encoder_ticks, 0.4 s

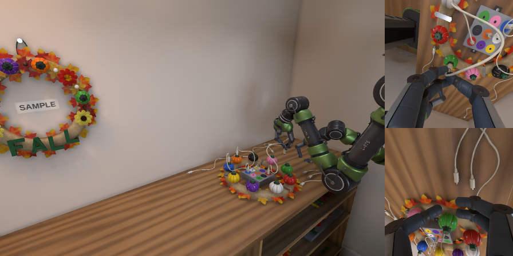R joints -40 -4 124 -28 -74 -136, 446 23 93, 21 17 -96, -98 7 -20, 22, tips 0 -20 130, 12 19 131, -12 19 130. L joints -3 11 134 -2 -111 -159, 468 175 207, -7 -21 -97, 96 26 -13, 0, tips 0 2 143, 12 -9 147, -12 0 144. Torso joints 612. Base. Camera -94 1071 630, 81 -49 -31, -53 -85 -3
1587,1999,3459,1731,1204,497,22,0,-20,130,12,19,131,-12,19,130,2015,2175,3577,2025,780,240,0,0,2,143,12,-9,147,-12,0,144,612,0,0,2048

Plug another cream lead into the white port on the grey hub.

1527,2013,3389,1734,1108,450,22,0,-20,130,12,19,131,-12,19,130,2047,2064,3629,2024,787,162,0,0,-15,133,12,9,138,-12,11,138,612,0,0,2048
